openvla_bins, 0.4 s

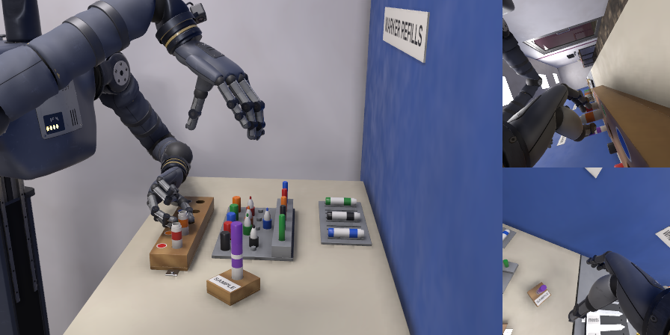R -43 -66 840, 1 95 31, 92 12 -38, 96, tips 15 -12 123, 21 106 124, 4 106 125, -13 107 122, -28 104 102. L -152 111 1133, 58 58 -57, 75 -12 65, 29, tips 15 -24 125, 23 -68 126, 6 -69 125, -10 -41 59, -21 -39 54. Base. Camera 517, -1 -95 -31

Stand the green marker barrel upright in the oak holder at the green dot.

128 128 128 128 128 128 255 128 128 128 128 128 128 128 128 128 128 128 128 128 128 128 128 120 125 128 128 128 79 128 128 128 128 128 128 128 128 128 128 128 130 128 128 131 128 128 128
